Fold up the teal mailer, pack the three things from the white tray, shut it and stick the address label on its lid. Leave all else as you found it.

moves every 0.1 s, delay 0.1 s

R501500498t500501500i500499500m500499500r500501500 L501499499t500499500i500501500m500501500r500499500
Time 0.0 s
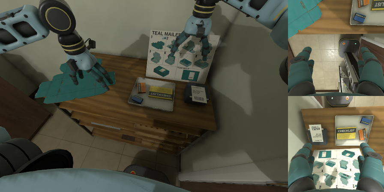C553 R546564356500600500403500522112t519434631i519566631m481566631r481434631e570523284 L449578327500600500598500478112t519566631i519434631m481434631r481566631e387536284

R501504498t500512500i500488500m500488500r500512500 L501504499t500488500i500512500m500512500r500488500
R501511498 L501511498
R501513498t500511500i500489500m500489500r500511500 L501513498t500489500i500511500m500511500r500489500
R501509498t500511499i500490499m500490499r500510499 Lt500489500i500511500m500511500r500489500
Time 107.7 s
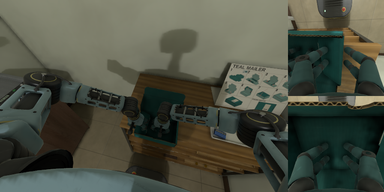C553 R525668315500600500403500524035t519474631i519526631m481526631r481474631e585580281 L492658316513599503404512526037t519527631i519473631m481473631r481527631e417570310

Ri500505501 L497514501502500506500t500500499m500505500
L497508501502500506500t500495499i500507499m500506499r500494499
L496504501502500506500t500494498i500509498m500508498r500493498
L496501501m500507498
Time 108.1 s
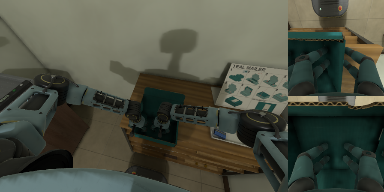C553 R525668315500600500403500524035t519474631i519526631m481526631r481474631e585580281 L491663316507600506403505526034t519524631i519474631m481477631r481523631e421572311

L496499501501500503500i500507498m500507498r500494498
L496498501t500495499i500509498m500510497r500493498
L495497501t500495499i500510498m500510497r500492498
Lt500494499i500510498m500510497r500491498
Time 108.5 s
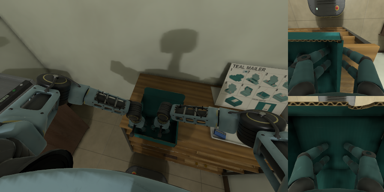C553 R525668315500600500403500524035t519474631i519526631m481526631r481474631e585580281 L490663316502600507403501526023t519518629i519479629m481481630r481518629e421572312

Ri500504501 L497498501t500494499i500511497m500511497r500491497
Li500512496m500512496r500491497
Rr500496500 Lt500495498i500514495m500514495r500490496
Lt500494498i500515495m500515495r500489496
Lt500493497i500516494m500516494r500488495
Rt499500501m500505501r500497501 L498499501t500492497i500517493m500517493r500486494
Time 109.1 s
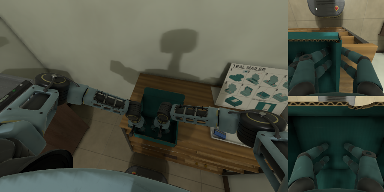C553 R524668315500600500403500524035t519474631i519526631m481526631r481473631e584580281 L489663316502600507403500526016t519514629i519482630m481483630r481515629e421572311

L497498501i500518493m500518493r500485494
Rr500498501 L497496501t500491496i500519492m500519492r500484493
Ri500503501r500498501 L496495502t500490496i500521491m500521491r500483493
Rt500498501m500503501r500498501 Li500521490m500522490r500482491
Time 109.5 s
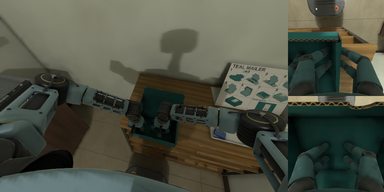C553 R524668315500600500403500524035t518476631i519527631m481527631r481474631e584580281 L489663316502600507403500526015t519514629i519483630m481484630r481514629e420572311

Lt500489495i500522490r500481491
Ri500501501r500498501 Lt500488495i500523490m500523489r500480490
Rt500497501i500500501m500501501 Lt500488494i500522489m500522488r500479489
Rt500496501 Lt500488494m500521489r500479488
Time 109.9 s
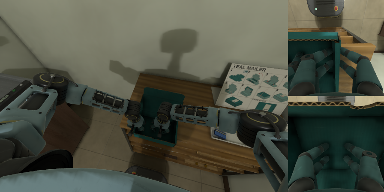C553 R524668314499600500403499524035t518476631i519528631m481528631r481474631e585580281 L488662316502600507403500526007t519512629i519489628m481489628r481512629e420571311

Ri500500501m500501500 Lt500485494i500519490m500521489r500476487
Ri500499500m500500499 Lt500485493i500520489m500522488r500475486
Rt500497500m500499500 Lt500485493i500521488m500523487r500475485
Rm500499500r500500501 Lt500485493i500523487m500524486r500475485
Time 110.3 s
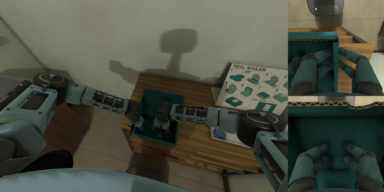C553 R525668314500600500403500524036t518474631i519526631m481528631r481473631e585580281 L488662316502600507403500526002t519509628i519491628m481491628r481509628e420571311

Rm500499500 L502499499t500487494i500520489m500522488r500478487
L502502499t500491496i500515493m500516492r500483491
Rt500501500i500498500m500497500r500503500 L502505499t500493498i500510496m500512495r500487494
Rt500505499i500492498m500492498r500508498 L501507500t500495498i500507497m500509496r500489495
Rt500509498i500487497m500487497r500514497 L501510500t500495499i500506498m500508497r500490496
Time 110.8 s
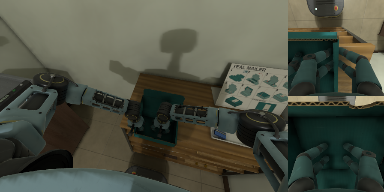C553 R525668315500600500403500524036t518473631i519525631m481526631r481474631e585580281 L489662316502600507403500526003t519510628i519491628m481491628r481510628e420571311

Rt500510498i500485496m500486496r500515496 L501513500t500496498i500505498m500507497r500491496
Ri500490498m500492498r500510498 L501513500t500496499i500506498r500492497
Rt500505500i500499500m500500501r500501500 L501509499m500506497r500492497
Rt500497502i500512503m500512503r500488503 Li500505498r500492497
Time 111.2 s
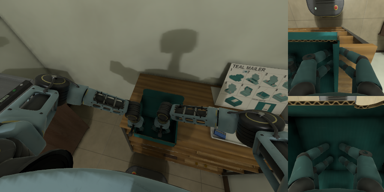C553 R525668315501600499403501524020t518477629i519513628m481514628r481487628e584580282 L488665317502600507403500526005t519511629i519490628m481491629r481511629e421573311

Lt500496498i500504498m500505498r500493497
Rt500497503i500511503m500514504r500488503 Lm500504498
R501506498t501495502i500513502m500515503r500487502 Lt500495498i500505498m500506498r500491497
R502490497t501493502i500515502m500517502r500485501e507492501 Lt500487494i500517492m500518491r500480490
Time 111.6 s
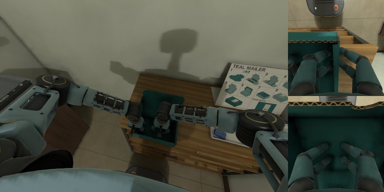C553 R525668315501600499403501524029t518475630i519520630m481520629r481479630e584580281 L489665317502600507403500526005t519511629i519490628m481490628r481512629e421573311

R502469494r500488501e514481502 Lt500479489i500528482m500529481r500468480
R503449486t500483500i500519500m500523499r500483500 Lt500479488i500529481m500530480r500468479
R504441475t500478499i500522500m500522499r500479500
R509449468500504500500t500477499i500522500m500521500r500478500
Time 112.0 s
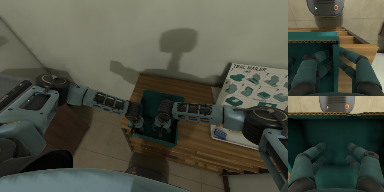C553 R525660312500600500403500524054t519466632i519536632m481537631r481464631e588574281 L489665316502600507403500526003t519510628i519491628m481491628r481510628e421573310

R515461469499508500500m500512500
R522475474499514500500i500507499m500506500r500492499
R527485479499519500500
R531492483499523500500 L501503501
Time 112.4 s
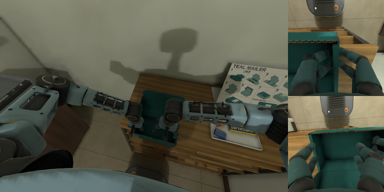C553 R529645303500600501405499532097t519443631i519556632m481556631r481444632e598568277 L489665316502600507403500526003t519510628i519491628m481491628r481510628e421573310

R533496484499524499500 L502503504500499500500
R533497486499524499500 L503503509e506498503
R533498488499523499500e525494475 L503503512
R534498492500523500500e523492474 L503503515499499500500
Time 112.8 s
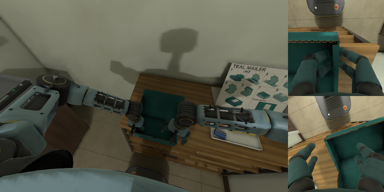C553 R540643298500600500417500556098t519443631i519557631m481557631r481443631e608567270 L489665318503600507403501525003t519510628i519491628m481491628r481510628e421573311

R537498496500523500500 L504503517
R542499502500524500500 L504503517
R549500509499525500500 L503503517500499500500
R553501516499526500500 L503503515
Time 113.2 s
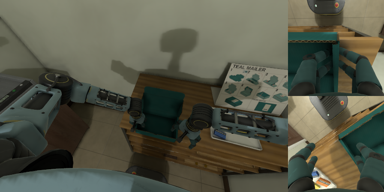C553 R552642296500600501436499577098t519443631i519557631m481557631r481443631e616564260 L490665323503600507403501524003t519510628i519491628m481491628r481510628e423572312

R556501520500525499500 L502503512500498500500
R556501522500524499500 L501503508
R556501522500524499500
R555501523500524499500
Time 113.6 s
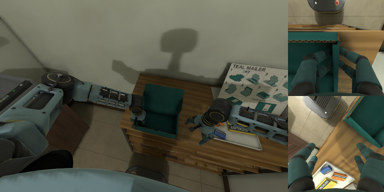C553 R571643302499600500462500592098t519443631i519557631m481557631r481443631e621563250 L491665328502600507403501523003t519510628i519491628m481491628r481510628e425572312

R555501523500524499500
R555501523500524499500
R555501523501524499500e501496499
R555501522501524499500
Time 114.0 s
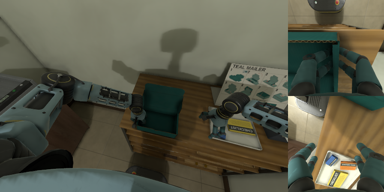C553 R590643311499600499489501599098t519443631i519557631m481557631r481443631e623562247 L491665328503600507403501523003t519510628i519491628m481491628r481510628e425572312

R554501522501524499500
R540500516500518499500
R522500509
hold
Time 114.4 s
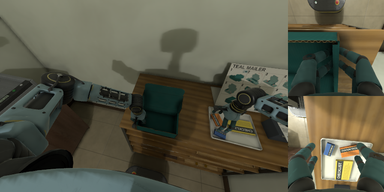C553 R608643318499600499517501599098t519443631i519557631m481557631r481443631e622561248 L491665328503600507403501523003t519510628i519491628m481491628r481510628e425572312

hold
hold
R498499500501500500500
B502495500
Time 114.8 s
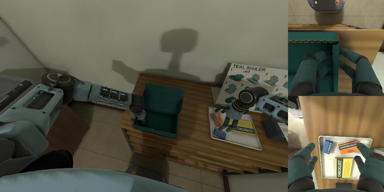C553 R610643319500600499520501598098t519443631i519557631m481557631r481443631e622562248 L491665328503600507403501523003t519510628i519491628m481491628r481510628e425572312

B505483500
B509469500
R505503499 B513458499
B515449499
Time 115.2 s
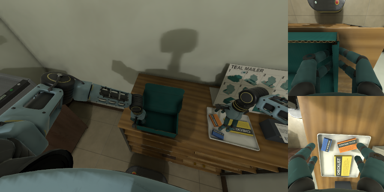C553 R611642319501600500520500598098t519443631i519557631m481557631r481443631e625562248 L493665328503600507403502523003t519510628i519491628m481491628r481510628e428572312

B517444499
B517443499
B516448499
B513455500
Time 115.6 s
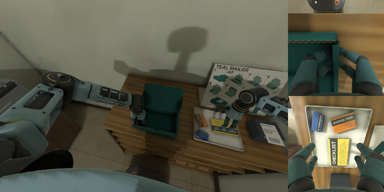C553 R610644319500600500520500598098t519443631i519557631m481557631r481443631e621561248 L491665328502600507403501523003t519510628i519491628m481491628r481510628e424572312

B510466500
B506479500
hold
hold
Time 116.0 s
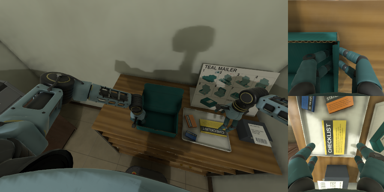C553 R609644318499600500520500598098t519443631i519557631m481557631r481443631e620561247 L490665328502600507403500523003t519510628i519491628m481491628r481510628e422572312

hold
hold
hold
hold
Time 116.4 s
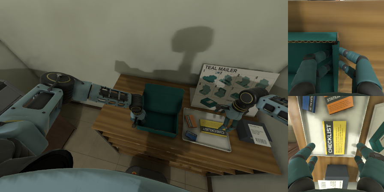C553 R610643319500600500520500598098t519443631i519557631m481557631r481443631e623561248 L492665328503600507403501523003t519510628i519491628m481491628r481510628e425572312

hold
hold
hold
R497521498 L499498500t500487494i500519490m500520489r500480489
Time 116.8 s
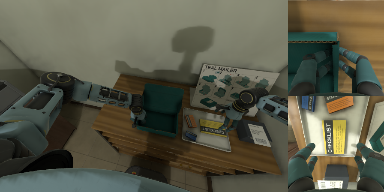C553 R610644319500600500520500598098t519443631i519557631m481557631r481443631e622562248 L491665328502600507403501523003t519510628i519491628m481491628r481510628e425572312

R496542497 L499495500t500498499i500503498m500504498r500496498
R495555496 L498486499499500499500t500502500i500498500m500498500r500502500
R496551496 L497476499498500497500t500504500i500497500m500497500r500504500
R497541496501501499500 L497468498497500496500t500508501i500492501m500491501r500508501
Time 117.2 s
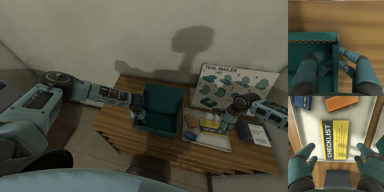C553 R609654318500600499520501598098t519443631i519557631m481557631r481443631e620566250 L491663328503600507403501523006t519511628i519489628m481489629r481512629e424571312

R498531497t500505500i500494500m500494500r500507500 L496466498497500496500t500525502i500475502m500475502r500525502
R498519498t500511500i500487500m500488500r500513500 L494470498496500496500t500534502i500465502m500464502r500533502
R499509499t500511500 L492476499496500495500t500527501i500472501m500471501
Rt499500500i500498501m500498501r500503501 L494485500i500483500m500483500
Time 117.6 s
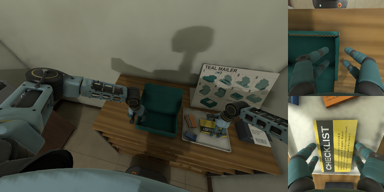C553 R609667317500600500521500598088t519447631i519552631m481552631r481448631e618571252 L490653328507600504403506523049t519534631i519469631m481469631r481531631e418566311

Rt500503501i500491502m500492502r500509502 L496493500i500493500r500507500
Rt500508502i500483502m500484502r500516502
Rt500511501i500482501m500482501r500518501
hold
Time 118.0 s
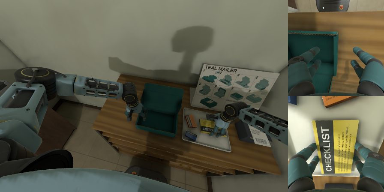C553 R609667317500600500521500598085t519449632i519550632m481551632r481449631e618572253 L489649328511599501403510522079t519548631i519453631m481453631r481547631e414565310

hold
Rr500518501
L499500498
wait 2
L499500499
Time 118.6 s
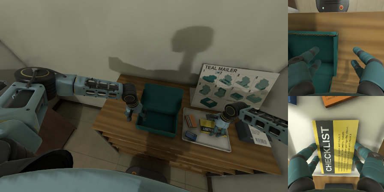C553 R609667317501600500521500598085t519449632i519550632m481550632r481449631e618572253 L489649327511599501403510522079t519548631i519452631m481452631r481548631e414565310

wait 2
R497480496 L492500499499501497500
R492460493e511480489 L484501500497501495500
R478453489 L477502500496501492500
R462460484 L475502499496500492500
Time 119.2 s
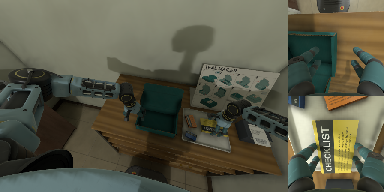C553 R607660316500600500520499598085t519449632i519550632m481550632r481449631e619569250 L485649327514599499404514523080t519548631i519452631m481452631r481548631e411565308

R447472480 L475502499496500492500
R439479479 L477503500497500492500
R436483479499501501500 L484508500
R435484479e496499511 L492514500499500497500
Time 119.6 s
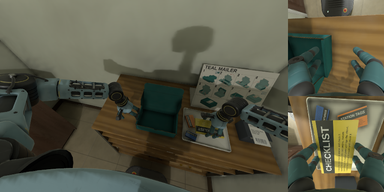C553 R590650310501600501521499598085t519449632i519550632m481550632r481449631e622564247 L478650328524597495406525522080t519548631i519452631m481452631r481548631e403565303

R435485480e493500518 L498518499e506504503
R435486484 L500518499
R434490492499501500500 L500512499
R434493500 L499506499500500500500
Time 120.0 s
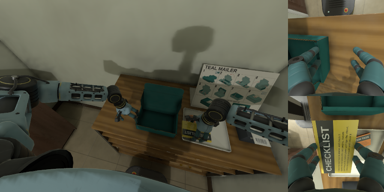C553 R568646304501600500522500598085t519449632i519550632m481550632r481449631e620565252 L477656328526596494406526522080t519548631i519452631m481452631r481548631e402566302

R433496508
R433498513e462512545
R433499515e457510544
R435499517501501501500e453509541 Li500503501m500503501
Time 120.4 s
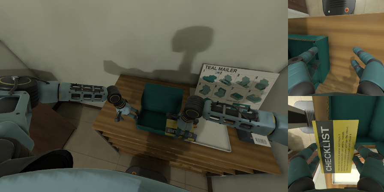C553 R546645306501600499522501597085t519449632i519550632m481550632r481449631e610569266 L477656328527596494406528522082t519548631i519450630m481450631r481548631e402566302

R441499523e452508536
R449500531
R463501543 Li500504501m500504501
R475505549
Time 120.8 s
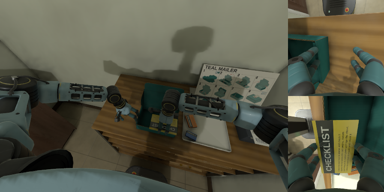C553 R526645315501600499523500597085t519449632i519550632m481550632r481449631e593572280 L477656328527596494407528522082t519548631i519450631m481450631r481548631e402566302

R487517541 Li500505501m500505501
R495531525
R500543510 Li500506501m500505501
R503547503e486519496 Lm500506501
